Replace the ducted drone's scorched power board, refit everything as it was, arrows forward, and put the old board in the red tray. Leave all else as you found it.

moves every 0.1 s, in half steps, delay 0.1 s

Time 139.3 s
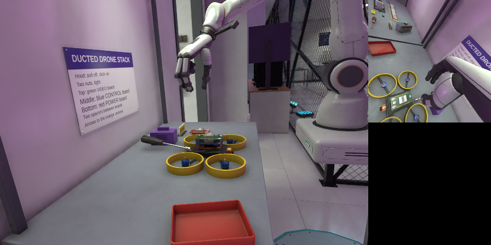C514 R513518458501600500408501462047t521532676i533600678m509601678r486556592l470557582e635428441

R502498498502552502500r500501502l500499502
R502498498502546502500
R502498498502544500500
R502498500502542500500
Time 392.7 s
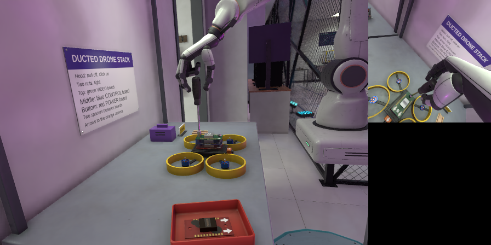C514 R514519458500600501400500492046t521533676i534601678m509601678r486557594l470555585e642428439

R502498502498458500500
R500498502498454502500
R500498502498446502500
R500500502498438500500
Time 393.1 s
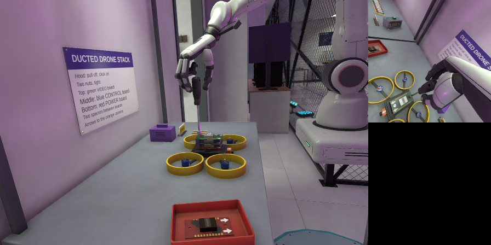C514 R514519458499600501410500456046t521533676i534601678m509601678r486557594l470555585e635428441

R502500502498436500500
R502500502498426500500
R502500502498416498500m500499500
R500502502500410498500t500504500i500496500m500495500
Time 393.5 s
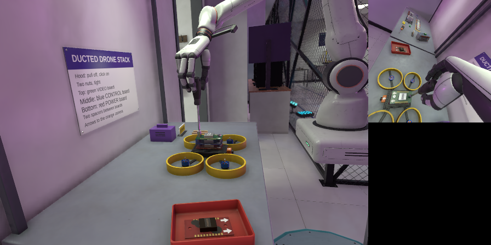C514 R514519458499600501447500416046t521533676i534601678m509600678r486557594l470555585e620430448

R500502500500406498500
R502502500499412496500m500496500
R502502500499432496500t500499500i500501500m500499500
R502500500499454496500t500504499i500499500m500497499r500500498l500500499
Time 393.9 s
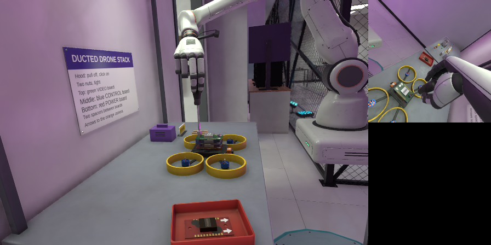C514 R514519458498600500507500400038t522537676i534597678m509595678r486557594l470555585e602437454

R502498498499476496500t500503500i500496500m500495500r499500500l501500500
R502500500501490496500i500496500l500500501
R504500501t500502501i500496500m500496500r500500501l500500501
Rt500498500i500496500m500501500
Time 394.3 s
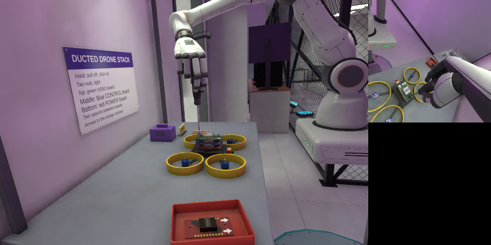C514 R514519458500600500518500402032t522539676i534593678m509591678r485557594l470555585e598440455

R502498500500500500500m500501500
Rt500498500i500496500
R502498500500512500500i500496500
R504496501500532500500i500496500
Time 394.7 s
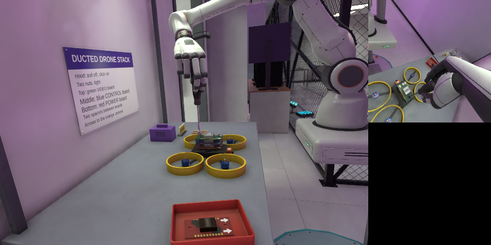C514 R514519458500600500515500401032t521537676i534588678m509592678r486557594l470555585e599439455

R505494503500556500500i500496500
R504494503500580500500i500496500
R504496501500594502500i500496500
R504496501499594504500i500496500
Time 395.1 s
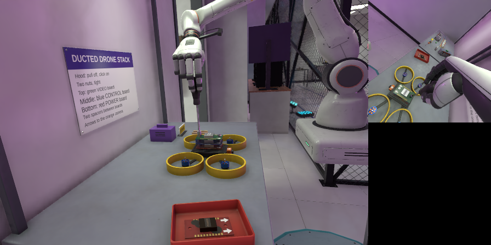C514 R514519458502600500461501408030t521537677i534584678m509592678r486557594l470555585e613433451

R504494501499590504500i500496500
R502494500499582504500i500496500
R502496498501574504500i500495500
R502496498501566504500i500495500
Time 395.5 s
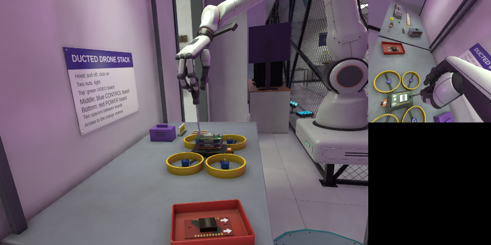C514 R514519458501600499415501448027t521537677i534579678m509592678r486557594l470555585e631428443

R502496498502558502500i500495500
R502498498502550502500t500505499i500499499m500498499l500500499
R502498498502546502500t501512498i499497498m500495498r500500497l501501497
R504498501502546500500t500504500i500499500m500496500r500500501l501500500
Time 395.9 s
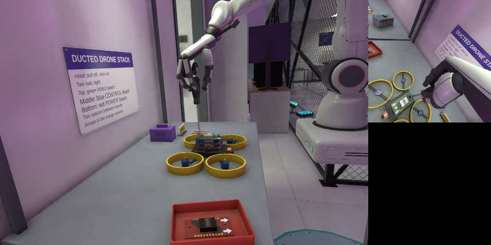C514 R514519458501600499401500486019t522542676i533574677m509590677r486557593l470556584e640428439

R502498500502546500500t500503501m500497501r500500501
R500498498502544500500t499501501m500497501
R500498498502542500500t499504500m500496500
R502498500502542500500t500505500m500495500
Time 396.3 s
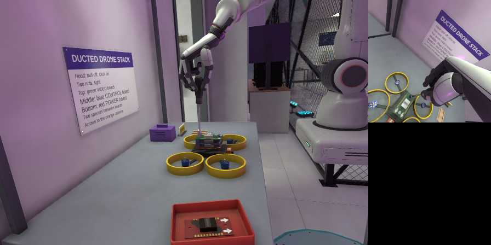C514 R514519458500600499402501519013t521546676i534573678m509586678r486557594l470555585e645428438

R502498500502542500500t500505500m500495500
R502500500502544500500t500505500m500501500
R502500500500548498500t500505500
R500500500500550498500t500505500
